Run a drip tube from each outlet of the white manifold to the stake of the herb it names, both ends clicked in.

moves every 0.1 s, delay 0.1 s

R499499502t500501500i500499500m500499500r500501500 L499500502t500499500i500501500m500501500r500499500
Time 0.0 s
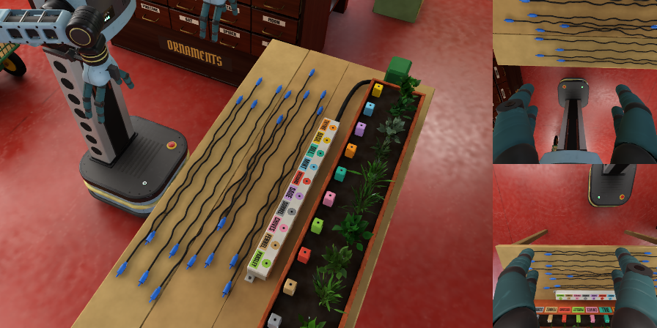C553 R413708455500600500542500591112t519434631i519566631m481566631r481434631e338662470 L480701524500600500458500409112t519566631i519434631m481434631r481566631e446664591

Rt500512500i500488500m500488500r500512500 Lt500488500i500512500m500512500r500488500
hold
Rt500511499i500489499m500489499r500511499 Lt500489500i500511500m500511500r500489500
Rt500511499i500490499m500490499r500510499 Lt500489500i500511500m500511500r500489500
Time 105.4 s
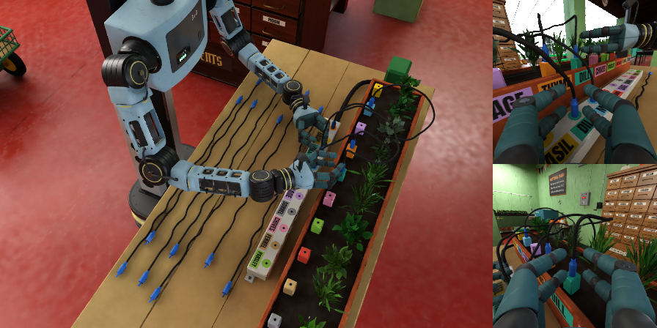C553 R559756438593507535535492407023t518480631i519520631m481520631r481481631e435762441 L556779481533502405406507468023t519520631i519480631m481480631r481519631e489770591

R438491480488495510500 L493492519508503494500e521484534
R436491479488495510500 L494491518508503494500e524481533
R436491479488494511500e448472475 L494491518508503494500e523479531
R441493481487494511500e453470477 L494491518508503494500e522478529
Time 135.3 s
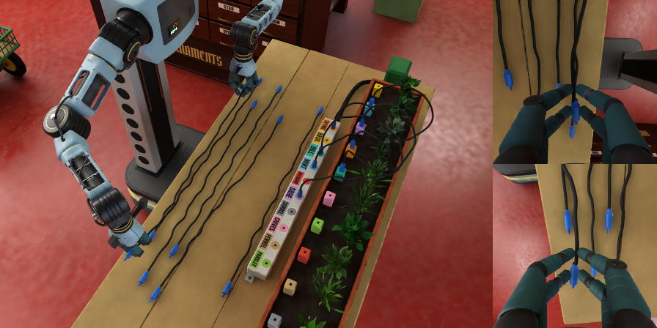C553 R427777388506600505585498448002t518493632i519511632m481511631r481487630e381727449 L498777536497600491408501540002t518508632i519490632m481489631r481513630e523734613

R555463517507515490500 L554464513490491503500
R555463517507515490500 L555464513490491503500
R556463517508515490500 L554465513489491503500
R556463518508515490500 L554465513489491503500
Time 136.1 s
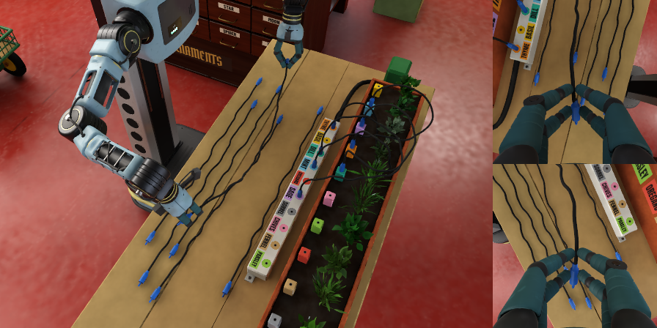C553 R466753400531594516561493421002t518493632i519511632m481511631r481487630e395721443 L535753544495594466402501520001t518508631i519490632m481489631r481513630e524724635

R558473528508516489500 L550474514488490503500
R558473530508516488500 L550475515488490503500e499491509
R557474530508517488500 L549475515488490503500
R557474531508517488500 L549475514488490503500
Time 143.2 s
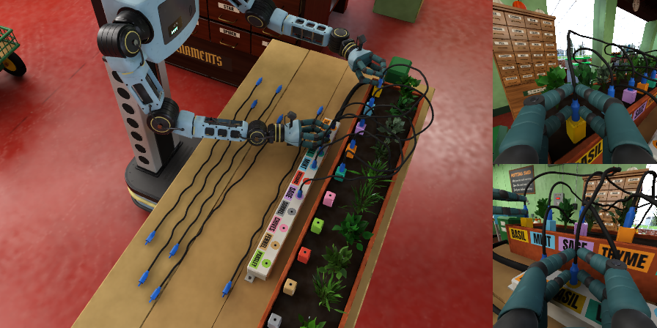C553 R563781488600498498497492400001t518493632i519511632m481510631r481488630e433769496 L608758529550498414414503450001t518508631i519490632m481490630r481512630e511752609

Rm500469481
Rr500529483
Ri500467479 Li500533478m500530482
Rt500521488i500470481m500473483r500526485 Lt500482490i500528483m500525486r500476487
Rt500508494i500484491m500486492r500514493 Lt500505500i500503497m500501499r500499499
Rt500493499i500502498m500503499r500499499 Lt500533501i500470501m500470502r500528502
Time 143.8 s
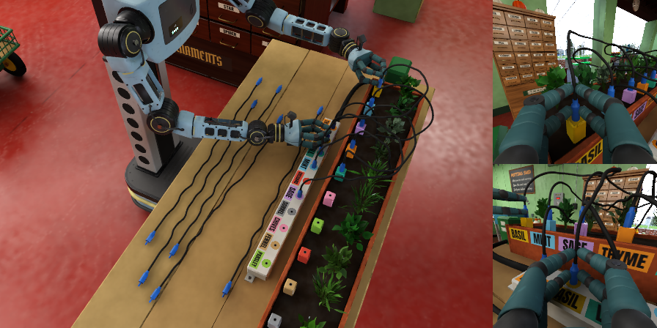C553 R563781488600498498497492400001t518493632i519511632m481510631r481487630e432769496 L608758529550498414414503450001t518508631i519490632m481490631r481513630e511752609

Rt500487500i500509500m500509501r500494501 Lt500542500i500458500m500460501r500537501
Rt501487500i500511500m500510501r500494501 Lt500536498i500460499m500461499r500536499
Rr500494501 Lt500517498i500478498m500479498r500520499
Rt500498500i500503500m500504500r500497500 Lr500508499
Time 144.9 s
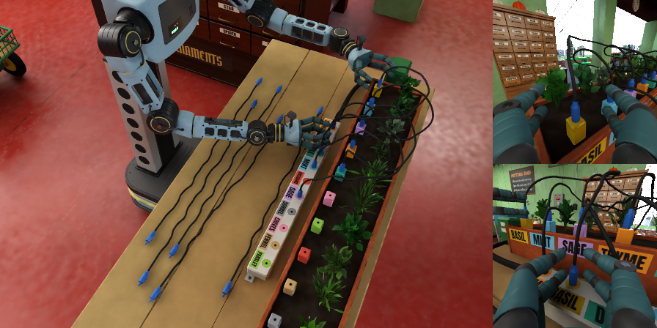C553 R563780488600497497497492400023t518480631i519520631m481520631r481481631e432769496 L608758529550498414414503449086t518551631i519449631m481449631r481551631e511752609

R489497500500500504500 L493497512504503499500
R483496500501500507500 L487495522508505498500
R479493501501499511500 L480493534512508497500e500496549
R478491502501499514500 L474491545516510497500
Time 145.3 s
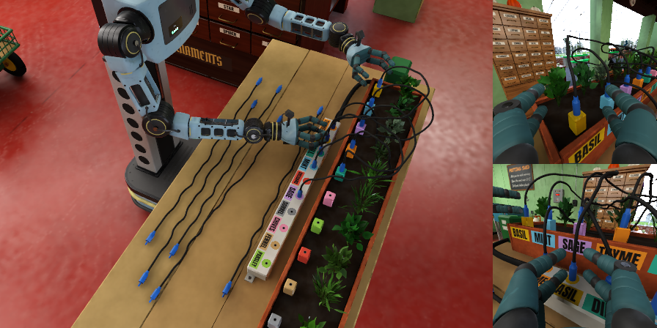C553 R559780488600503497498492400023t518480631i519520631m481520631r481481631e429769494 L606757534547502412412507453086t518551631i519449631m481449631r481551631e511753614

R481490502501499516500e487487457 L470490552518512497500
R483490501501499517500e494483454 L467490556519513497500
R485490499501499518500e500480455 L467490556520513496500
R486490499502499519500 L469491553521513496500
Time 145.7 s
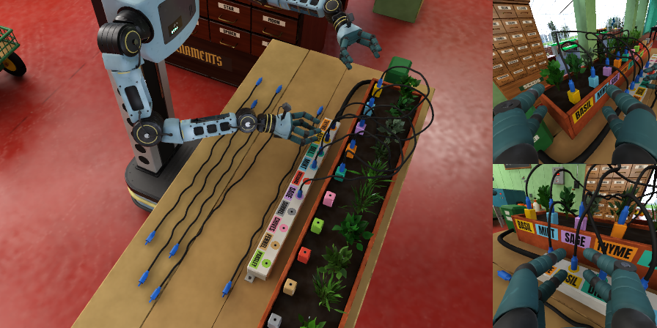C553 R553777488598522498500493400023t518480631i519520631m481520631r481481631e423766481 L596754552536520409407519467086t518551631i519449631m481449631r481551631e509749637

R486490497502499519500 L475494545521513496500
R486489495502499519500 L481497536521514497500
R487489492501498519500 L488501527520514497500
R487489491501498519500 L492503520520513496500
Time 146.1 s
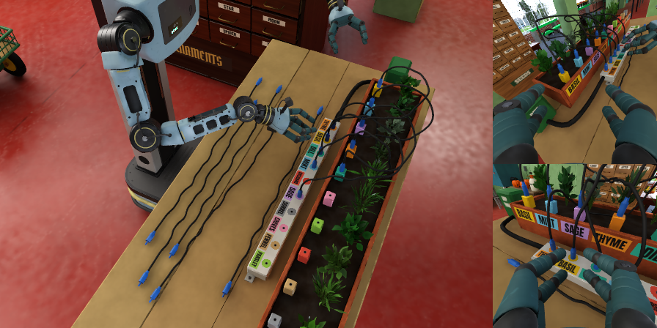C553 R548774487590543500502495400023t518480631i519520631m481520631r481481631e424759469 L587753567524541412405529487086t518551631i519449631m481449631r481551631e507739652

R487489490501498519500 L495505517521513496500
R486489490502499519500 L495505515521513496500
R486490489502499518500e513479485 L495505515521513497500
R486490489501498518500 L495506515520512497500
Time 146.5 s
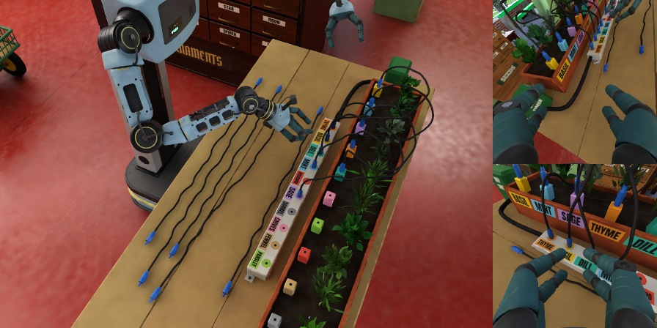C553 R544771484580560501504497400023t518480631i519520631m481520631r481481631e428752462 L585755572514558420406533507086t518551631i519449631m481449631r481551631e511734653

R486491489500496517500 L495506515520510497500
R485492488498493517500 L494506516518508498500
R483494487496489515500 L494506518517506499500
R482496486494485514500 L493506520515504500500
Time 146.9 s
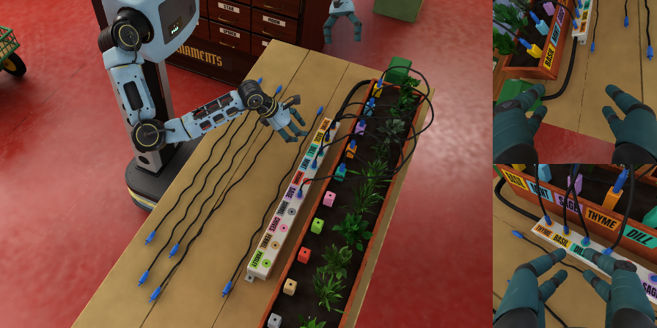C553 R539768480564576505510498401023t518480631i519520631m481520631r481481631e431746457 L583758578507576436409531528086t518551631i519449631m481449631r481551631e514729651

R481497485493483513500 L493506521515502501500
R481498485493481512500 L493506521514501501500
R480499485493481512500 L493506521513500501500
R480499485493481512500 L493506521513500501500
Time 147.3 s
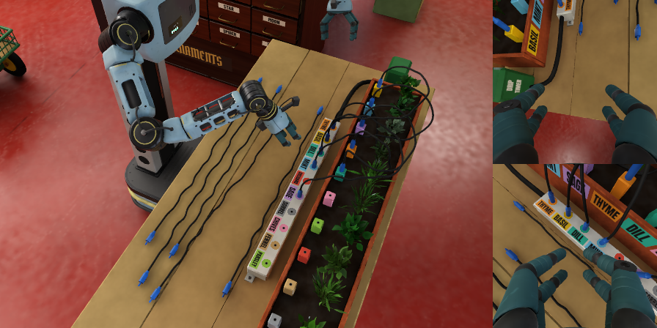C553 R532768475551586510531492405023t518480631i519520631m481520631r481481631e432740453 L581761586504586449410525535086t518551631i519449631m481449631r481551631e514727652

R480499485493481512500 L492507522513500501500
R480499485493480512500 L492507521514500501500
R481499485493480512500 L492507521514500501500
R480500485492480512500 L493507521514500502500
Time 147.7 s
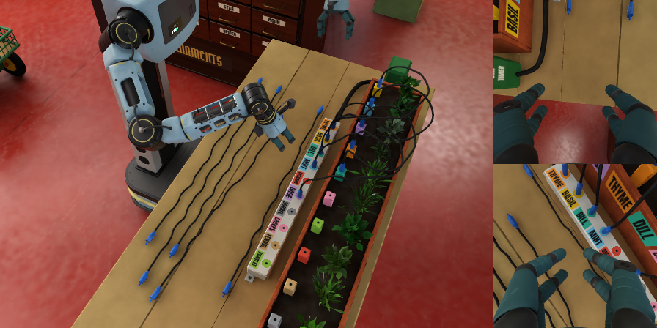C553 R525768470535593512554491416023t518480631i519520631m481520631r481481631e432736451 L579764594503593464410518539086t518551631i519449631m481449631r481551631e513725654

R480500485492481512500 L493507521513501502500
R480500485492481512500 L493507521513501501500
R480502485493481512500 L492509522513501501500
R479506484493480512500 L492513523514500501500
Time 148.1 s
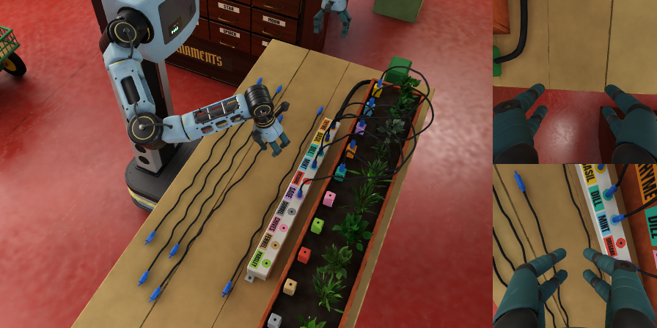C553 R519768465521597510571492430023t518480631i519520631m481520631r481481631e434732449 L577766600501597477410511541086t518551631i519449631m481449631r481551631e513723655

R478513484493481511500 L492518524513500501500
R478519485493482510500 L492522524512500501500
R481521487494486508500 L493521521510500501500
R486517490496490506500 L494516515507500501500
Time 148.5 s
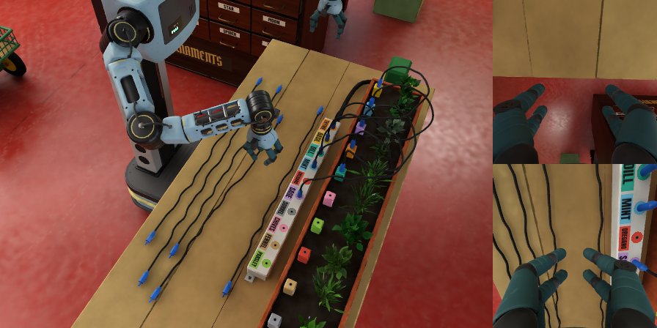C553 R511773459505600504587497450023t518480631i519520631m481520631r481481631e433731448 L574773610500600493410502543086t518551631i519449631m481449631r481551631e512723657

R491510494498495504500 L496510508504500500500
hold
hold
R499500500 L499500501
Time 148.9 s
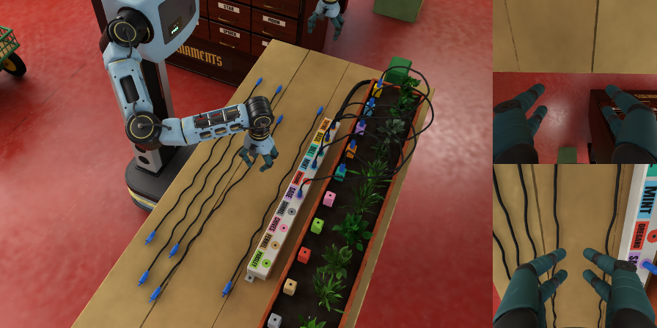C553 R509777457501600501590500456023t518480631i519520631m481520631r481481631e432731448 L573777613499600498410500543086t518551631i519449631m481449631r481551631e511723658

R499500500
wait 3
L498499499
hold
R499500499 L498499499
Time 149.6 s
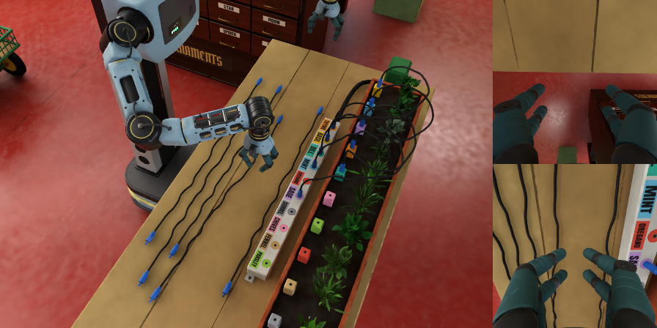C553 R509777457501600501590500456023t518480631i519520631m481520631r481481631e432731448 L573777613499600498410500543086t518551631i519449631m481449631r481551631e511723658

hold
hold
hold
hold
B501495500
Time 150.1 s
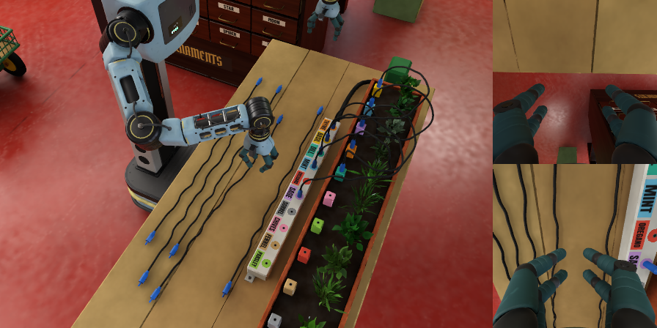C553 R509777456501600501590500456023t518480631i519520631m481520631r481481631e432731448 L573777613499600498410500543086t518551631i519449631m481449631r481551631e511723658

B503485500
R498500499 B506474500
B509464500
B511456500
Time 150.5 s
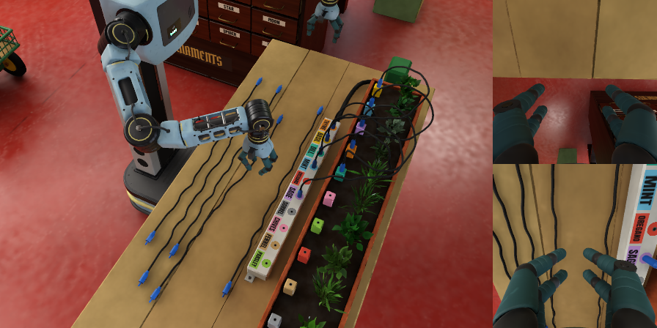C553 R507776452500600501590500456023t518480631i519520631m481520631r481481631e431731443 L572777608499600498410500543086t518551631i519449631m481449631r481551631e510723652

R499500499500499500500 B512448500
B513442500
B514438499
R498500499 B515435499
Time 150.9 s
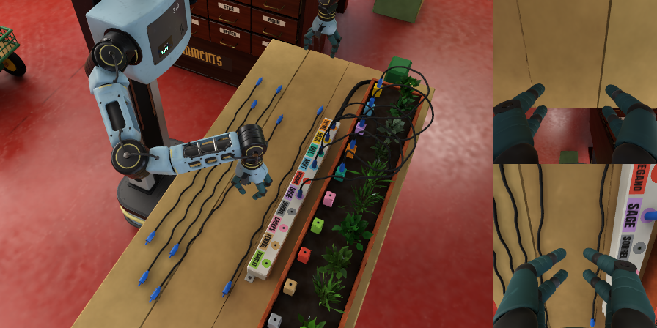C553 R503777429500600501590500457023t518480631i519520631m481520631r481481631e426731421 L567777585499600498410500543086t518551631i519449631m481449631r481551631e505723631

B515434500
B515435500
B515438500
B514441500
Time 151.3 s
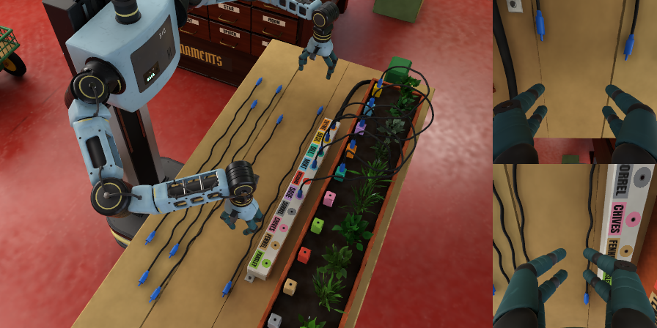C553 R496777400500600501590500457023t518480631i519520631m481520631r481481631e419731393 L561777557499600498410500543086t518551631i519449631m481449631r481551631e498723602

B512447500
B511455499
B509463499
B506472500
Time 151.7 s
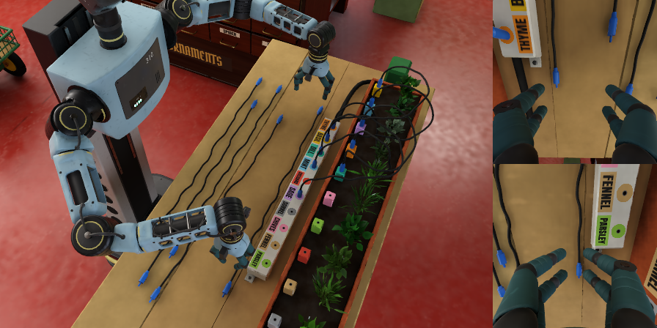C553 R491777379501600502590500457023t518480631i519520631m481520631r481481631e414731369 L556777535499600498410500543086t518551631i519449631m481449631r481551631e493723579

B504483500
B502493500
hold
hold
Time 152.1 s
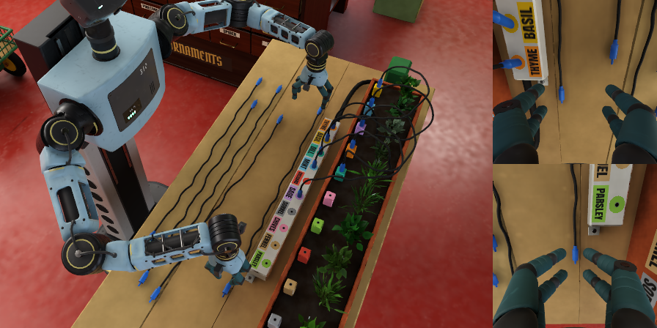C553 R488777368501600502590500456023t518480631i519520631m481520631r481481631e412731361 L554776524499600498410500543086t518551631i519449631m481449631r481551631e492723570

hold
hold
hold
R499512500 L499511500
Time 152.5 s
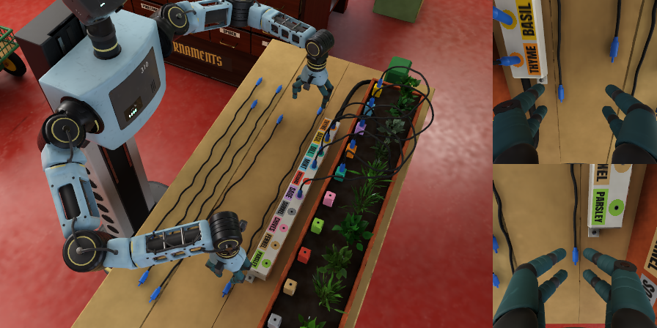C553 R489777369500600501590500456023t518480631i519520631m481520631r481481631e412731361 L554777525499600498410500543086t518551631i519449631m481449631r481551631e492723571

R500523501 L499523501500499500500
R500533501 L498532501
R500534500 L498533500
R499529499500500499500 L498529500
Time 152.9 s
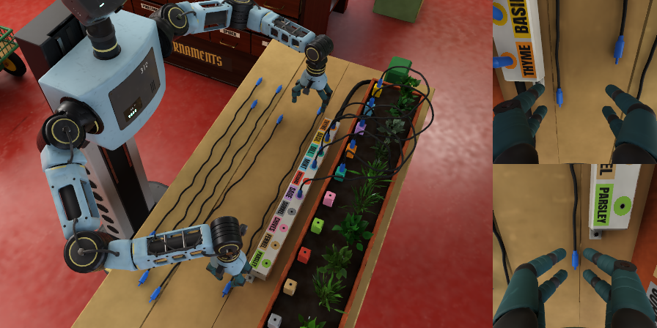C553 R489783369500600501590500457023t518480631i519520631m481520631r481481631e412733362 L554783525499600498409500542086t518551631i519449631m481449631r481551631e491725570

R498523500 L499522500
R498517500 L499516500
R499513501 L499512500
R499510500 L499509500
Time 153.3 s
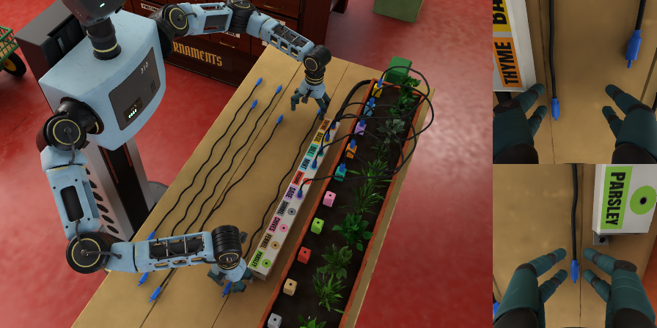C553 R489792369501600501590500456023t518480631i519520631m481520631r481481631e412736363 L554792525499600498409500542086t518551631i519449631m481449631r481551631e491728569

R499507500 L499507500
hold
Rm500499500
L499501499
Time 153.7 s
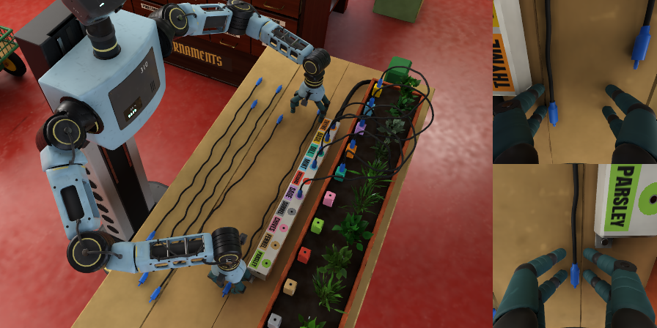C553 R489794369501600501590500457023t518480631i519520631m481520631r481481631e412737364 L554795525499600498409500542086t518551631i519449631m481449631r481551631e491729568

R499504499501500500500
Rr500499500
hold
Lt500488500i500511500m500512500r500488500
Rr500500501
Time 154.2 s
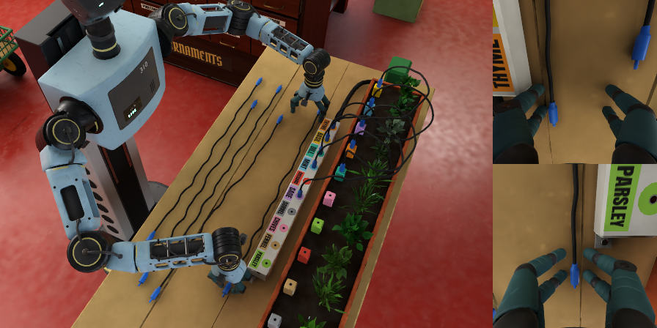C553 R489794369501600501590500457023t518480631i519520631m481520631r481480631e412737364 L554795525499600499409500542086t518551631i519449631m481449631r481551631e491729568

R499503500 Lt500489500i500511500m500512500r500488500
Lt500488500i500511500m500512500r500488500
Lt500488500i500511500m500512500r500488500
Lt500488500i500511500m500512500r500488500
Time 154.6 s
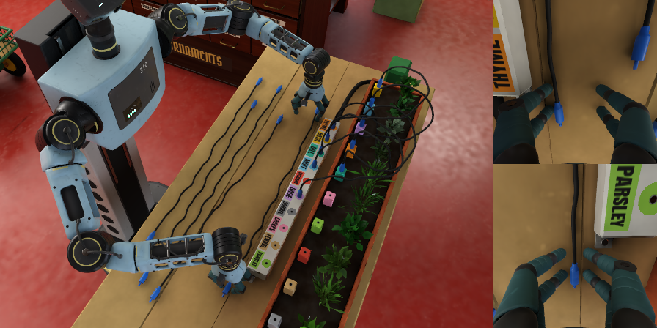C553 R489794369501600501590500457023t518480631i519520631m481520631r481481631e412737364 L554795525499600498409500542057t518535631i519462632m481461631r481540631e491729568

Rm500498500 Lt500488500i500512500m500512500r500488500
Lt500489500i500512500m500512500r500488500
Lt500494500i500512500m500512500r500488500
Lt500496500i500506500m500510500r500488500
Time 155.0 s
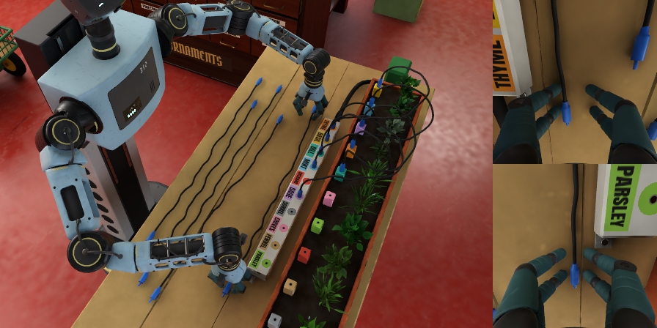C553 R489794369501600501590500457023t518480631i519520631m481520631r481481631e412737364 L554794525499600498409500542030t518521631i519475632m481473631r481529631e491729568

Li500505500m500505500r500495500
Lm500504500r500495500
Rm500498501 Lt500499499i500503499m500502499r500498499
Lt500492497i500513495m500512496r500487496
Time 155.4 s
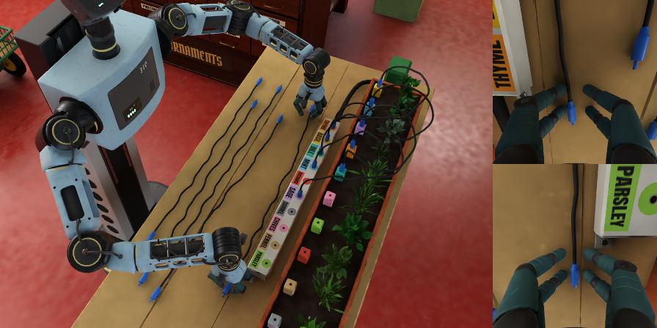C553 R489794369501600501590500457023t518480631i519520631m481520631r481481631e412737364 L554794525499600499409500542022t518519631i519480632m481479631r481524631e491729568

Lt501500500i500501499m500503500r500494500
Lt500502501r500495501
Rm500499500 Li500495502
Lm500497502
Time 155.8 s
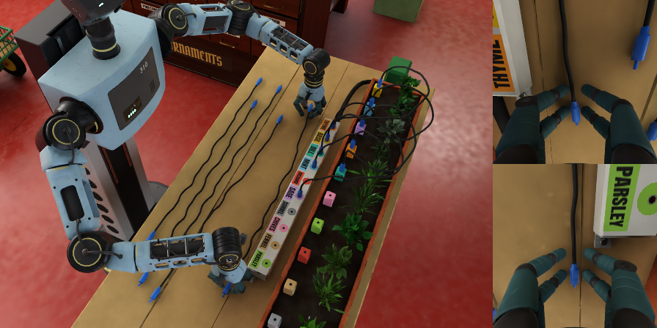C553 R489794369501600501590499457023t518480631i519520631m481519632r481480631e412737364 L554795525499600499409500542017t519517631i519484630m481484630r481517630e491729568

Lt500502500r500500501
Lt500501500m500497501r500501501
Lm500496501
hold
Rt500505500i500495500m500493499r500505500 Lt500495500i500505500m500503501r500495501
Rm500494500 Lm500504500r500495500
Rt500505500i500495500r500506500 Lt500495500i500505500m500505500r500495500
Rt500505500i500495500m500495500 Lt500495500i500505500m500506500r500494500
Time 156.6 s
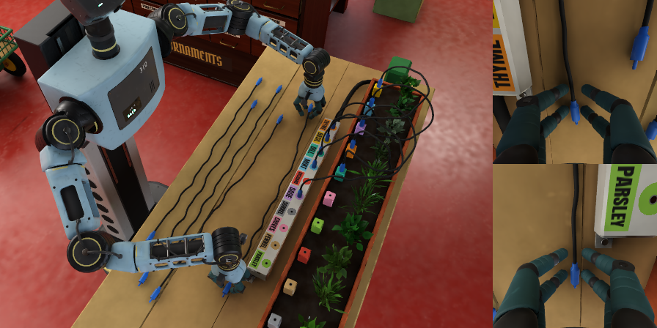C553 R489794369501600501590500457016t518484631i519517631m481516631r481482631e412737364 L553794525499600499409500542015t518515631i519485631m481484631r481516632e491729568

R500504499t500505500i500495500m500494500r500506500 Lt500495500i500505500m500505500r500494500
Rt500505500i500495500r500506500 Lt500495500i500506500m500501500r500499500
Rt500505500i500495500m500494500r500501500 Lt500495500i500506500r500499499
Rt500505500i500495500m500499499 Lt500495500i500506500m500500499
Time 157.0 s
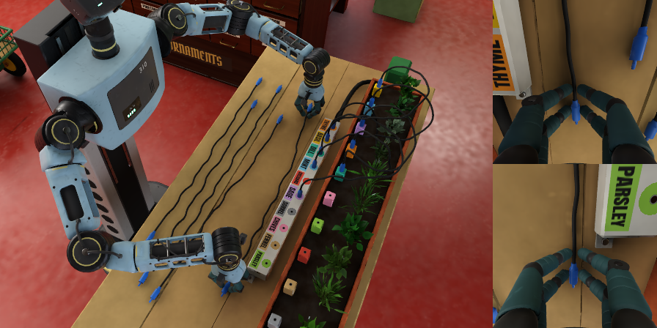C553 R489794369501600501590500457005t518490631i519511631m481512632r481484632e412737364 L553794525499600499409500542004t518510631i519490632m481488632r481515632e491729568

Rt500506500i500495500r500501499 Lt500494499i500507499
Rt500507499i500494499 L500503500500500500500t500497499i500504498m500503499r500497499
Rt500503498i500496498m500498499r500503499 Lt500492496i500511494m500511496r500489496
Rt500508496i500488495m500489497r500510497 Lt500487494i500518491m500518493r500482493
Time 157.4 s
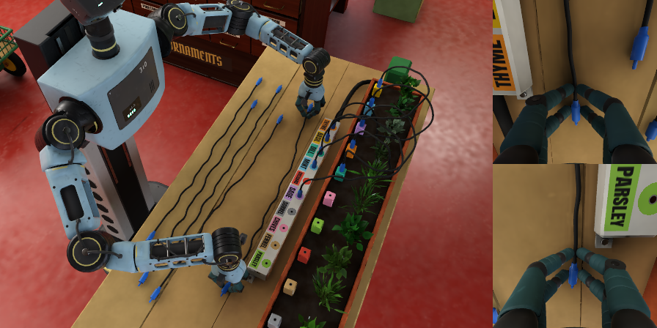C553 R489794369501600502590500457002t518492632i519510632m481512631r481483631e412737364 L553794525499600498409500542002t518509632i519491632m481488631r481515631e491729568

Rt500513494i500481491m500482493r500517494 Lt500485492i500523488m500521490r500479490
Rt500516492i500477488m500479490r500521491 Lr500480491
L499502499
R499501500 L499499499
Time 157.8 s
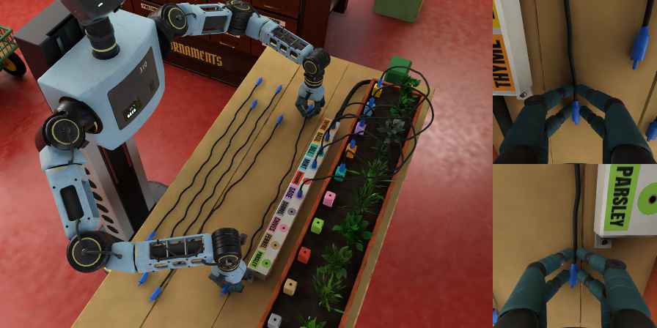C553 R489794369501600502590500457002t518491632i519509632m481510631r481486631e412737364 L554794525499600498409500542001t518509631i519491632m481490631r481514631e491729568

R499496500 L499495499
R500486502 L498484497
R501475504 L497474496
R501471505 L496470496
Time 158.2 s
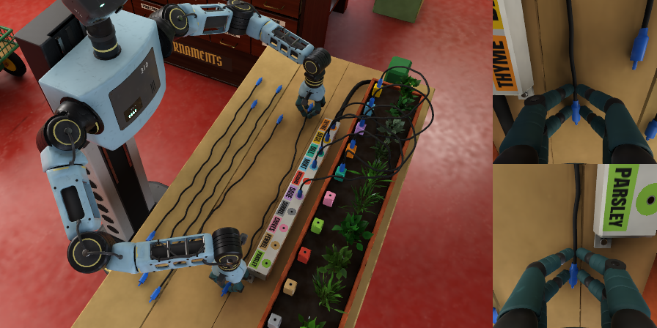C553 R489793369501600502590500457002t518491632i519509632m481510631r481486631e412736363 L554793525499600499409500542001t518509631i519491632m481490631r481514631e491729569

R500475505 L496474497
R500484503 L497484497
hold
hold
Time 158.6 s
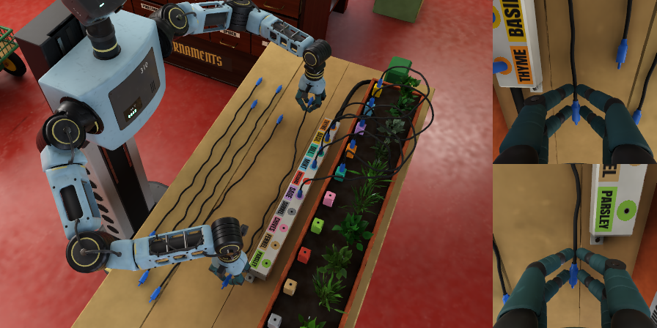C553 R490785371501600502590500457002t518492632i519509632m481510631r481486631e413734363 L553784524499600499409500542001t518509631i519491632m481490631r481514631e491726570

L499499500
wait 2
R499498499501501499500 L499498498499498500500
R498495498503502499500 L498495496497496500500
R496489494506506497500 L496488490494493500500
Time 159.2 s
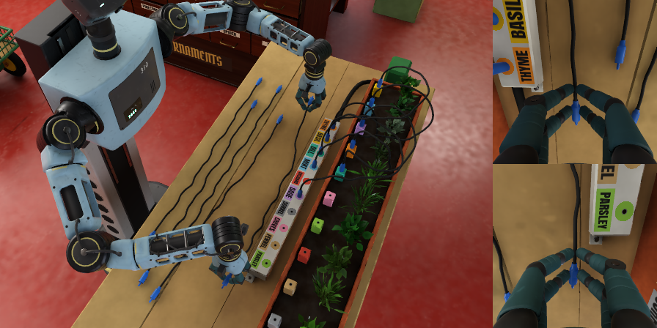C553 R490784371501600502590500456002t518491632i519509632m481510631r481486631e413734363 L553784523499600499409500541001t518509631i519491632m481490631r481514631e491726570

R494483491510509495500 L494482486491489500500
R492477487513512493500 L493477481489486500500
R491474486515513492500 L492474478487484500500
R491473485516514492500 L492473476486483500500
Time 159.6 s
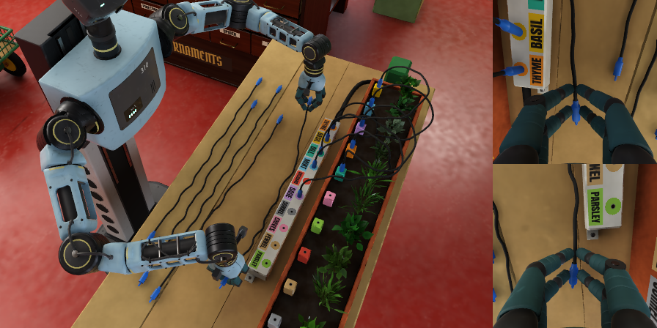C553 R489779368507599512586500448002t518491632i519509632m481510631r481486631e408733361 L552779519500599490405503531001t518509631i519491632m481490631r481514631e490725571

R491472485517515492500 L492472476485482500500
R491473485517515492500e477492493 L492472475485482500500
R491473485517515492500e477490493 L492473475485482500500
R491475487517515492500e477493495 L491475474485482500500
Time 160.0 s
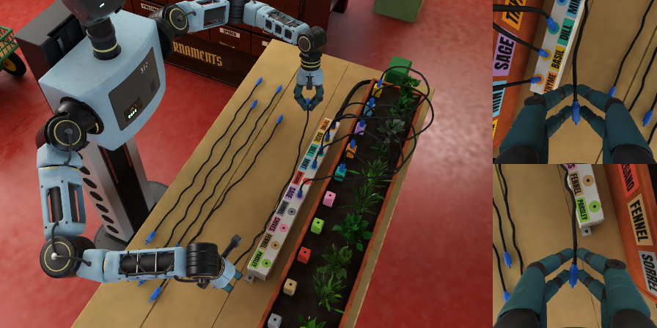C553 R486769364519594529576504435002t518491632i519509632m481510631r481486631e400731358 L549769510504596474401507509001t518509631i519491632m481490631r481514631e489722574

R493477489517515491500 L489477473485482501500
R494480491516515491500 L488480471485482501500
R494482492516515492500 L488481470485482500500e495492507
R494483493517515492500 L488482470485482500500
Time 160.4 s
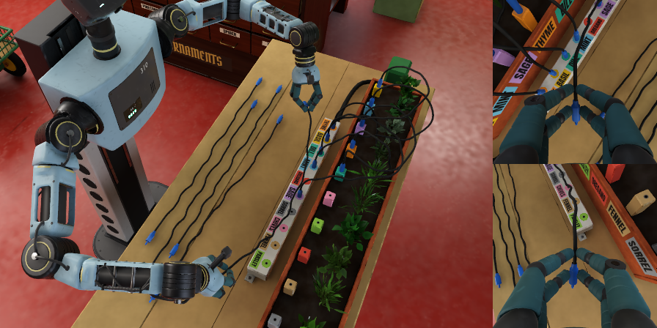C553 R484761360535584542564512424002t518492632i519509632m481510631r481486631e392728356 L547761500512591459401506486001t518509631i519491632m481490631r481514631e487720577

R494483493517514492500 L487482469485482500500
R495483494517515492500 L487483469484482500500
R495483495516515491500 L486483468484482500500
R496484496516515491500 L486483468485483500500
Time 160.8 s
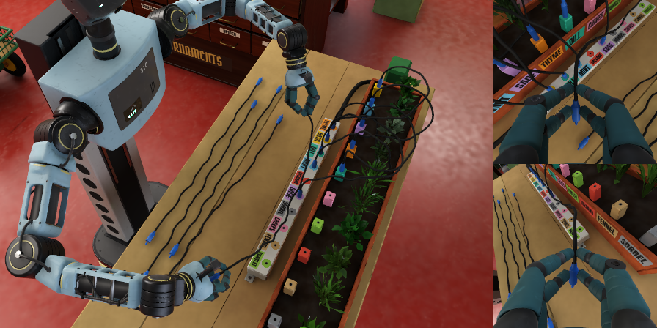C553 R483755357550571550551523417002t518492632i519509632m481510631r481486631e384727356 L543755489522582448407503464001t518509631i519491632m481490631r481514631e485718579

R496485497516514491500 L486483467485483500500
R497486498516514492500 L485485465485483500500
R498488500516514491500 L485486464485483499500
R502493505512514489500 L484488462485485497500
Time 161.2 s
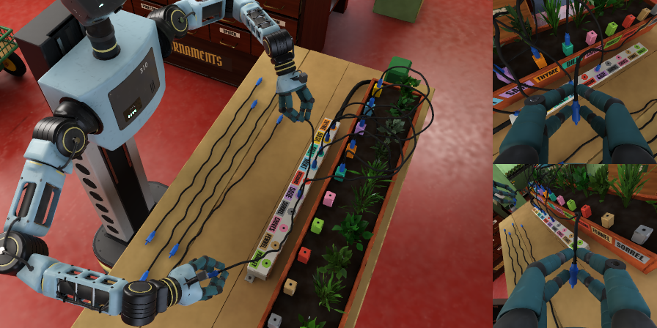C553 R482750356565555552539535415002t518492632i519509632m481510631r481486631e376725357 L539749477534573440416495446001t518509631i519491632m481490631r481514631e486720577

R506501511507512487500e480499506 L484490459484488494500
R512511518500511485500e484510509 L484493456484493490500
R517520524495510483500e490522512 L483496453485496486500
R520526528491509482500 L483498451486498483500
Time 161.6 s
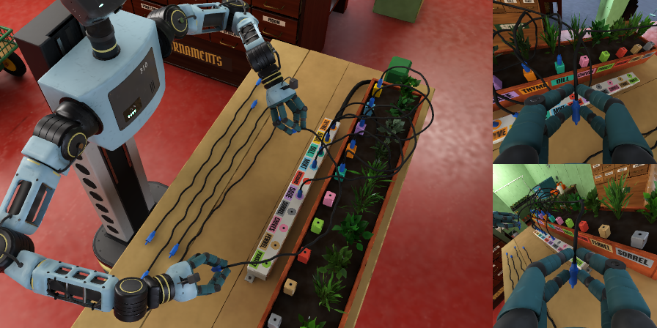C553 R484748358578542547532540414002t518492632i519509632m481510631r481486631e369725359 L535746465546561436424489435001t518509631i519491632m481490631r481514631e488731570

R521528530489509481500 L482499449486499482500
R521529530488509481500 L482500449486500482500
R522528530488509481500 L483500449486500482500e484544456
R522527530488508482500 L487501450486500482500e482539456
